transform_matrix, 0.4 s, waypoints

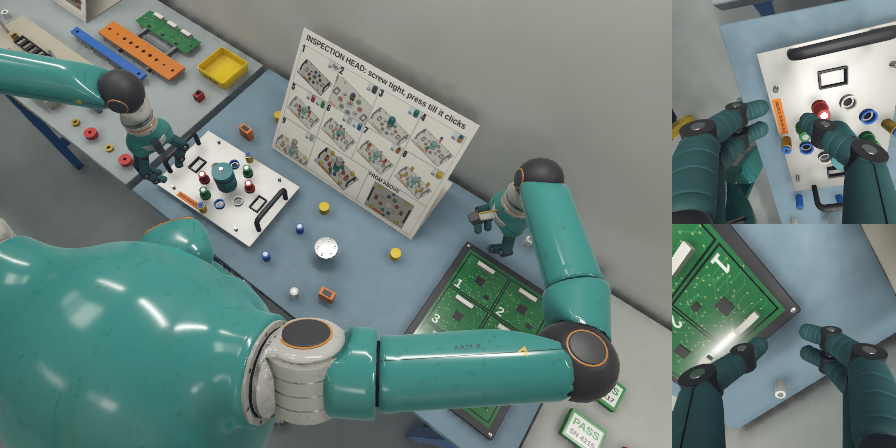R 409 -503 79, 0 1 -100, 85 52 1, 29, tips 0 -24 145, 12 22 147, -12 23 147. L 350 200 102, -1 -1 -100, 84 -54 0, 29, tips 0 23 145, 12 -22 146, -12 -23 146. Base. Camera -37 -281 897, 42 10 -90, 29 -96 2
right matrix: -0.519 0.855 0.002 0.409 0.855 0.519 0.007 -0.503 0.005 0.005 -1.000 0.079; gripper: 0.029; thumb: 0.000 -0.024 0.145; index: 0.012 0.022 0.147; middle: -0.012 0.023 0.147
left matrix: 0.536 0.844 -0.005 0.350 0.844 -0.536 -0.007 0.200 -0.009 -0.001 -1.000 0.102; gripper: 0.029; thumb: 0.000 0.023 0.145; index: 0.012 -0.022 0.146; middle: -0.012 -0.023 0.146
base: 0.000 0.000 0.000

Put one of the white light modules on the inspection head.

right matrix: -0.671 0.741 0.002 0.459 0.741 0.671 -0.003 -0.594 -0.003 -0.001 -1.000 0.065; thumb: 0.000 -0.023 0.145; index: 0.012 0.023 0.147
left matrix: 0.536 0.844 -0.011 0.349 0.844 -0.536 -0.005 0.200 -0.010 -0.007 -1.000 0.102; gripper: 0.030; thumb: 0.000 0.024 0.145; index: 0.012 -0.023 0.147
